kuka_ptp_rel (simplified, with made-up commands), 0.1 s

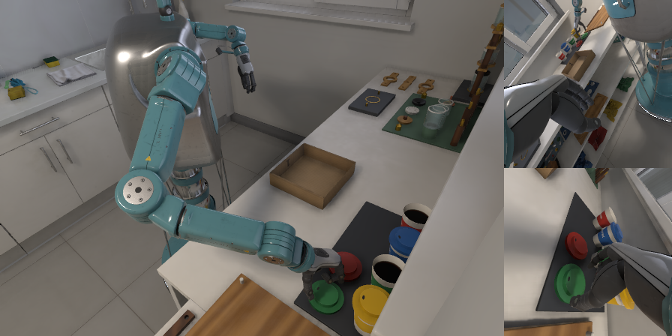R joints -44 50 44 92 82 -41 -51, 276 -639 55, 6 -25 -97, 98 18 1, 47, tips 15 5 124, 15 89 125, 6 44 74. L joints 23 76 -29 129 95 -59 -41, 327 248 164, 0 0 -100, -18 98 0, 29, tips 15 -25 124, 21 -69 125, 4 -69 125. Torso joints 329. Base. Camera 53 -985 743, 16 76 -63, 96 -27 -7

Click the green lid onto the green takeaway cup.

R: PTP_REL {A1 0.85, A2 -0.10, A3 -1.09, A4 -0.92, A5 0.19, A6 0.53, A7 -0.81}
R: GRIP(47.0)
L: PTP_REL {A1 -0.05, A2 0.06, A3 0.02, A4 0.01, A5 0.05, A6 0.06, A7 -0.05}
L: GRIP(29.6)
